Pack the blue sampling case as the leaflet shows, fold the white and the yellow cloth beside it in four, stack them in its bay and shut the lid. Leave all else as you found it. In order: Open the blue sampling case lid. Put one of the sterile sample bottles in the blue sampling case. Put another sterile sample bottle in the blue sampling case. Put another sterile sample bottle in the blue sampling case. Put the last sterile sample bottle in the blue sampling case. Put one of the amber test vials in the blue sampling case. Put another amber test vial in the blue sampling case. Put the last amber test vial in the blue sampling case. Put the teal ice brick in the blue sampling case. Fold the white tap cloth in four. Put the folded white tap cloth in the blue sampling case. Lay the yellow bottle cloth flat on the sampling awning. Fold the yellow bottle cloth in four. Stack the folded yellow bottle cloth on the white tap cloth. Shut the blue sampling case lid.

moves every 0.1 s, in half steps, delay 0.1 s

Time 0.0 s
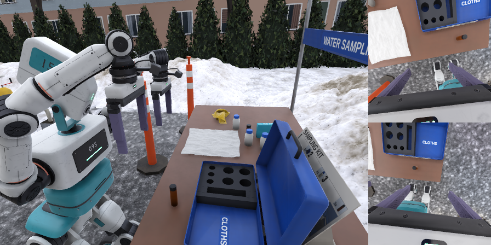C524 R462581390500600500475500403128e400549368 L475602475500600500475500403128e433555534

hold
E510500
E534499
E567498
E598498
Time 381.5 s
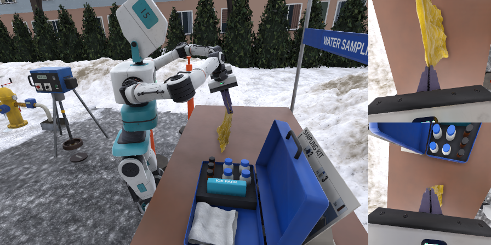C524 R555606498528596497405529513002e497556438 L565607571529596497405529513003e498544631

R548444508497496482500 L537442513497496482500
R554452508497496482500 L543448512499496480500
R558464506497496482500 L552458508499496480500
R558474502497498484500 L554470504499498484500
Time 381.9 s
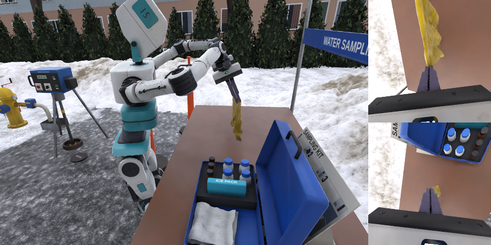C524 R566593500540591496409541510002e499551442 L573594573541591496409541509003e495539632

R548484500498500488500 L546482502500498488500
R536490499500500490500 L534490503500498492500
R520496499 L518496501
L506500502500500498500
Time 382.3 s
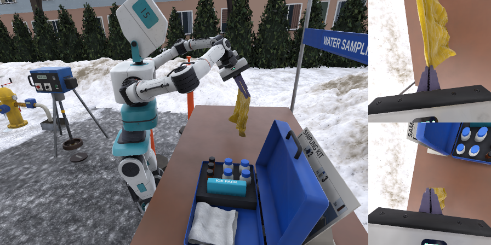C524 R576589501549587495413549508002e501551445 L583589574549587496413549507003e497539629

L500502502500500498500
hold
hold
hold
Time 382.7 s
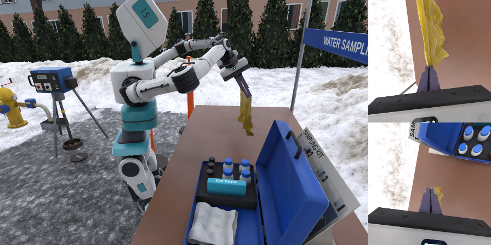C524 R577589501550587496414550508002e501551445 L583588574550586496414550507003e497540630

hold
hold
hold
hold
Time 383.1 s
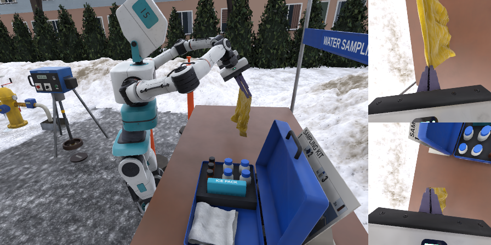C524 R577589501550587496414550508002e501551445 L583588574550586496414550508003e497540630

hold
hold
hold
hold
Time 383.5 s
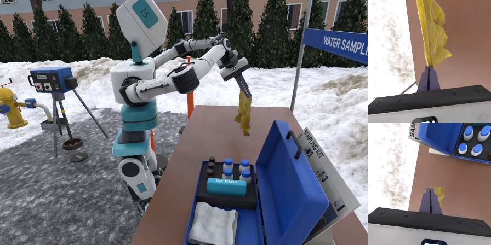C524 R577589501550587496414550508002e501551445 L583588574550586496414550508003e497540630

hold
hold
hold
hold
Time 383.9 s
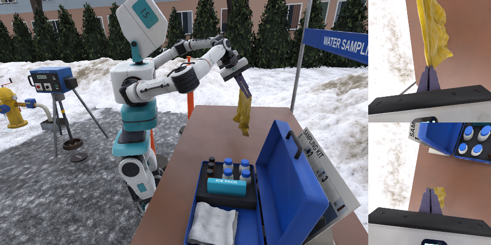C524 R577589501550587496414550508002e501551445 L583588574550586496414550508003e497540630

hold
hold
hold
hold
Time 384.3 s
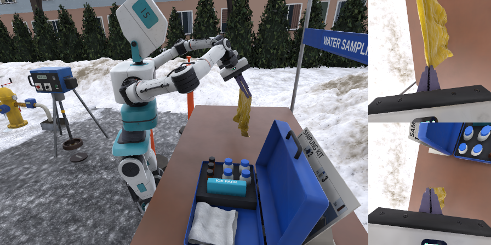C524 R577589501550587496414550508002e501551445 L583588574550586496414550508003e497540630

hold
hold
hold
hold
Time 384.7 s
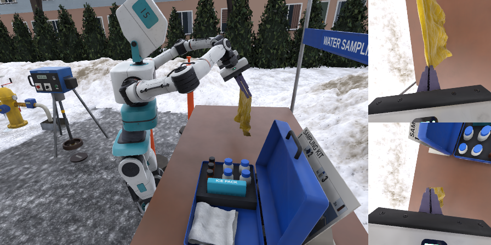C524 R577589501550587496414550508002e501551445 L583588574550586496414550508003e497540630

hold
hold
hold
hold
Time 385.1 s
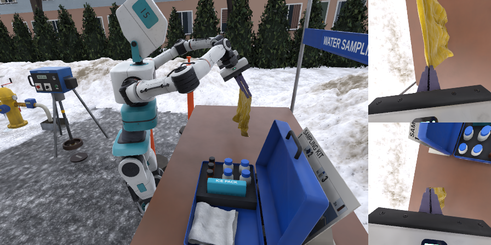C524 R577589501550587496414550508002e501551445 L583588574550586496414550508003e497540630

hold
hold
hold
hold
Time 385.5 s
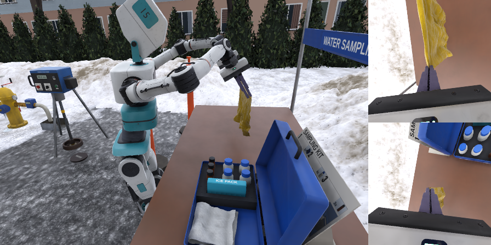C524 R577589501550587496414550508002e501551445 L583588574550586496414550508003e497540630

R508502496498500498500 L508502500
R516502495 L516502499500500496500
R522504495500500496500 L522504497500500494500
R528504497500500492500 L528506499500500494500
